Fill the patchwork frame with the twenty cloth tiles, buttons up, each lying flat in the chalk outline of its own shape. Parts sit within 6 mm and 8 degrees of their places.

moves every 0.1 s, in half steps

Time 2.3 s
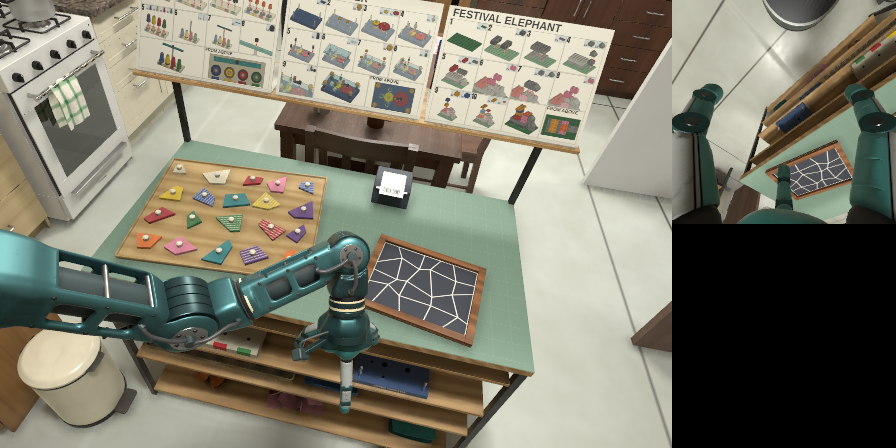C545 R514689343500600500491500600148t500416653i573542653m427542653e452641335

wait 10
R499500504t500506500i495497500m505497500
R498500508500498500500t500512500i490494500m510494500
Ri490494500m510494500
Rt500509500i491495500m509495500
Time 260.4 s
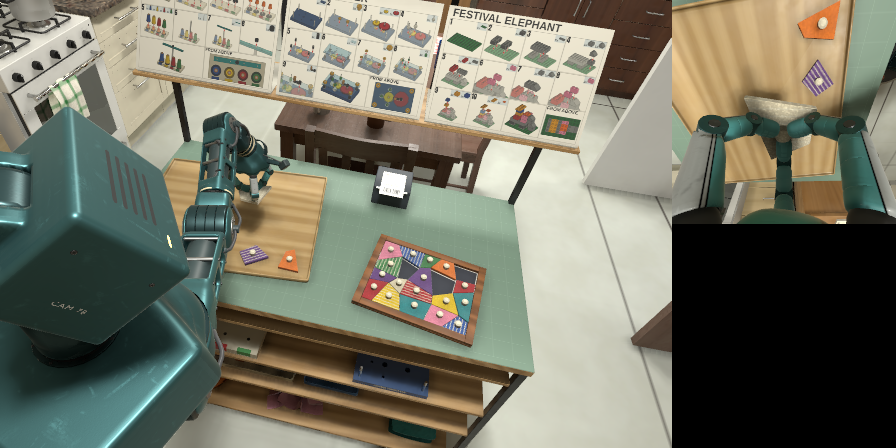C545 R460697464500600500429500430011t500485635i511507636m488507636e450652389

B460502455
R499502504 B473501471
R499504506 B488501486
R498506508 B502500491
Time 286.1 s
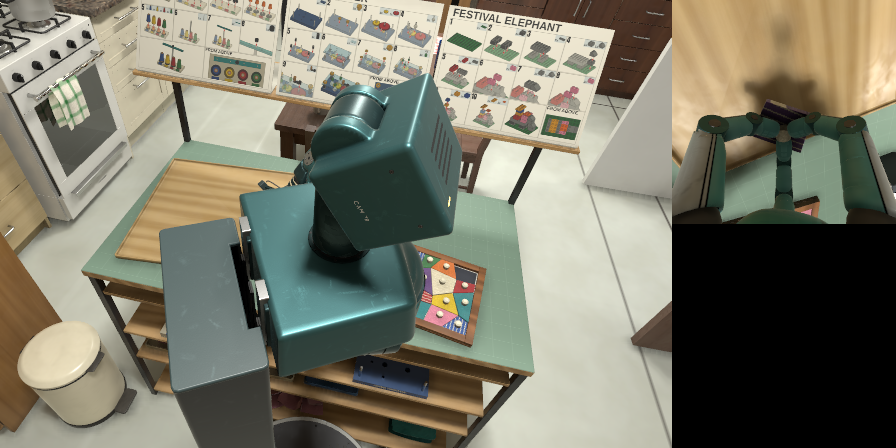C545 R487722470495595532575483564011t500485635i512507636m488507636e510679399

R619494560527456472500t500512492i485491487m516490486
R626498551523452466500t500513491i483490485m518489484
R629498537517446463500
R632498524512442460500
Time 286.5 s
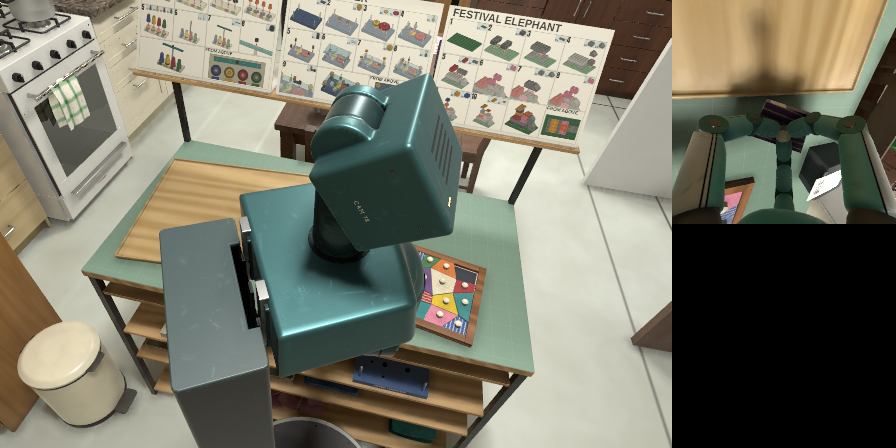C545 R513722482501589546544458579011t500486635i512507636m488507636e519672404

R634498506504438458500
R636500492498438456500
R635500479492438457500
R632502466487438460500
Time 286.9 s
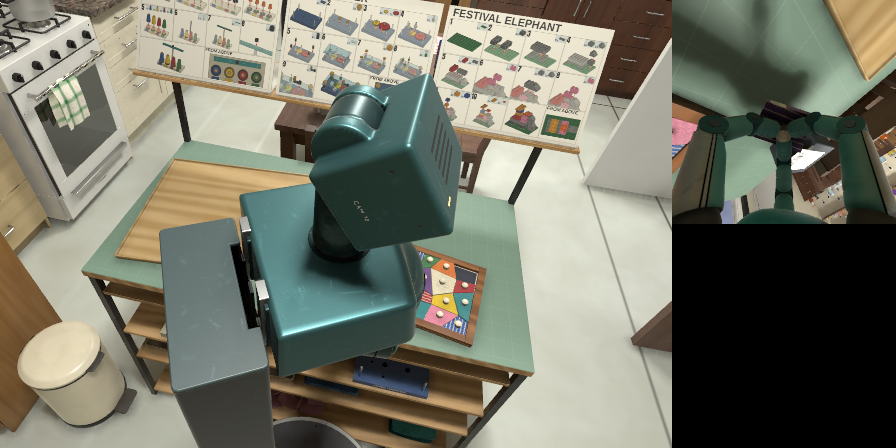C545 R538721482505587548499451587011t500486635i512507636m488507636e528671404

R627502452480440462500
R622502439475446465500
R614502427472452473500
R606504419468456478500
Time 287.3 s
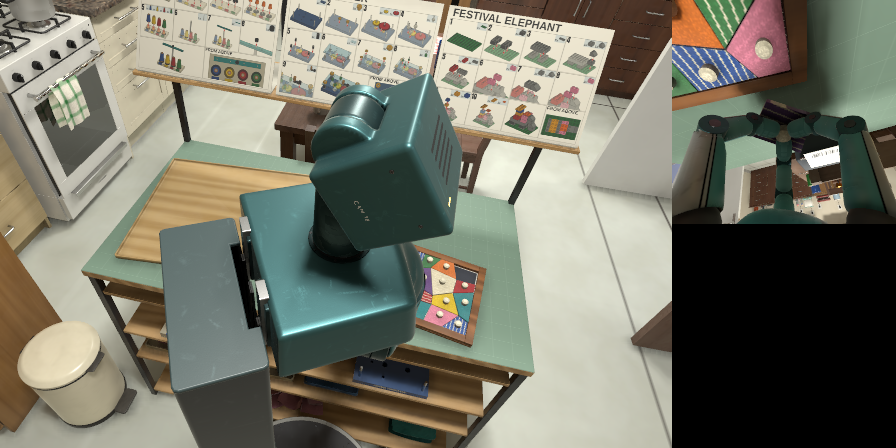C545 R566722469508593536450473582011t500486635i512507636m488507636e536675400

R600506409464460485500
R591508403463464493500
R587514395462468503500
R584518399465468508500
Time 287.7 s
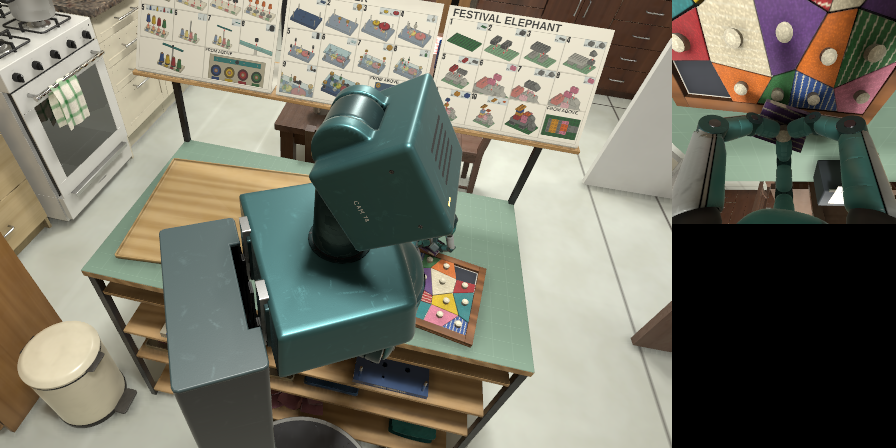C545 R586724449506599513428495569011t500486635i512507636m488507636e545679394

R590522419473464508500
R593524446482462506500
R587524472491464504500m517489485
R569520488498470501500m517489485
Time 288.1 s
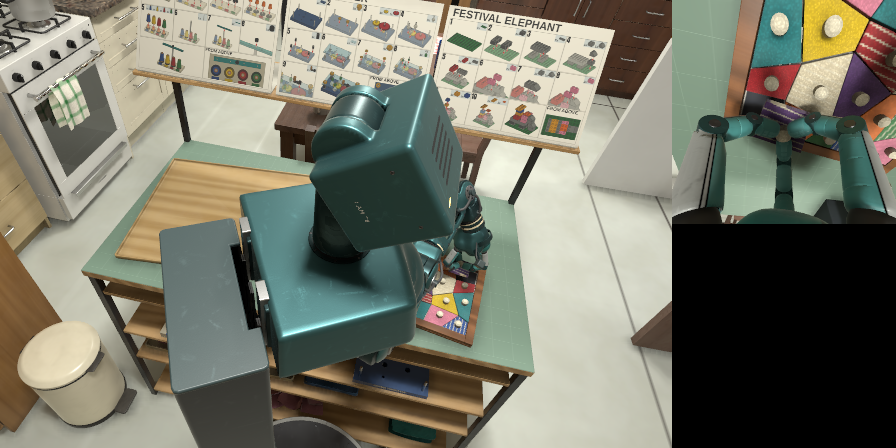C545 R604729435499600500413500549011t500486635i512507636m488507636e555678389

R540520497500482498500t500512492m517488485
R514518501m517488485
R501512502502498499500m517488485
Rt500509494i487492489m513491489
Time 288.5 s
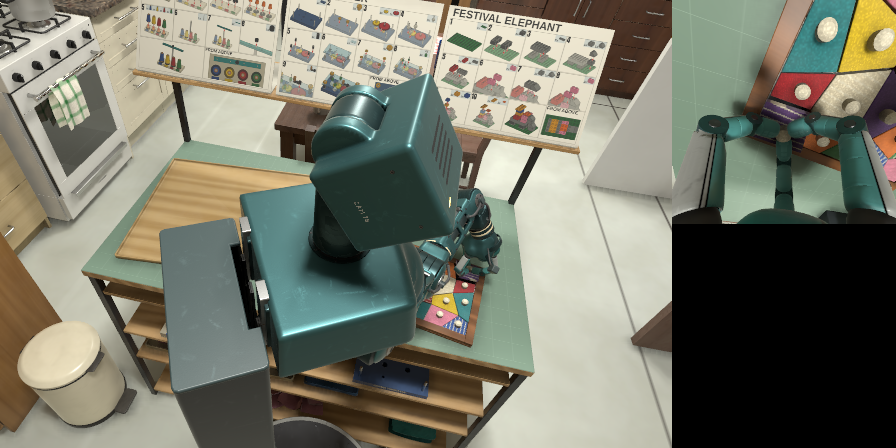C545 R610732435500600500409500542011t500486635i512507636m488507636e557678388

Rt500508495i488493490m512491490
Rm512491490
Rm512491490
Rm512491490
Rm512491490
Rm512491490
Rm512491490
Rm512491490
R500502500m512491490
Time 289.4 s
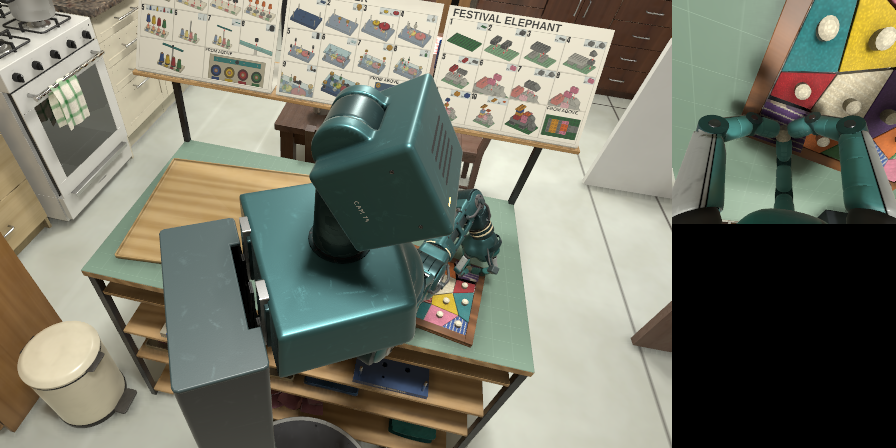C545 R610732435500600500409500542011t500485635i512507636m488507636e557678388

R498508500498504500500m512491490
R498512501498506500500i488492490m512491490
R500514502i488492490m512491490
R500516502i488492490m512491490
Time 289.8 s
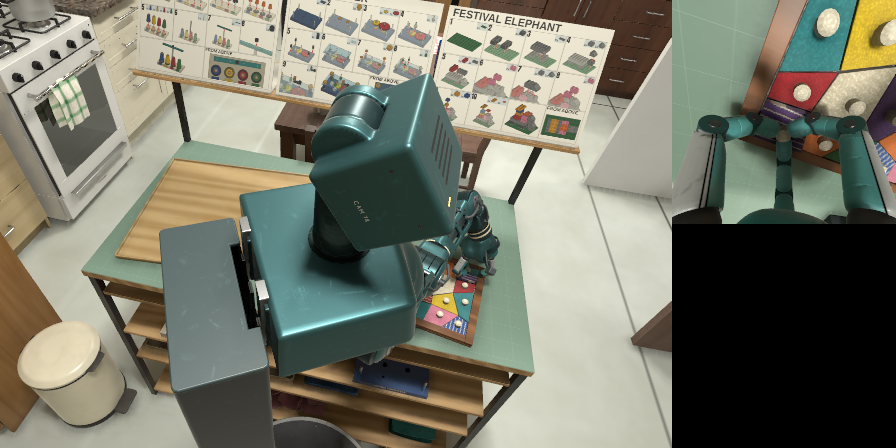C545 R609735435500600499410500544011t500485635i512507636m488507636e557677389

R500516500i488492490m512491490
R500512500t500506497i491494493m509493493
R500508498t500502499i497498498m503497498
Rt500499500i501500500m499500500
